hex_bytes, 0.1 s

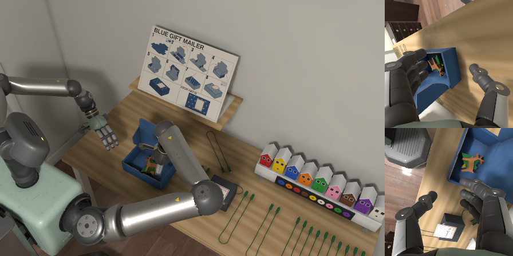R -98 1226 870, -21 96 18, 10 -16 98, 41, tips 0 -31 145, 23 28 147, 0 28 147, -23 29 147. L -342 1334 1058, 44 75 -49, -45 66 60, 78, tips 0 48 145, 23 -48 147, 0 -48 147, -23 -47 146. Base. Camera 2243, 2 75 66, 100 -3 0

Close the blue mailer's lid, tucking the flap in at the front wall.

89890F7C97D684F8CEB428007DB7FB8008008008008148018008158007268577949837D47C05F5800800800800800800800800800800800800800800800
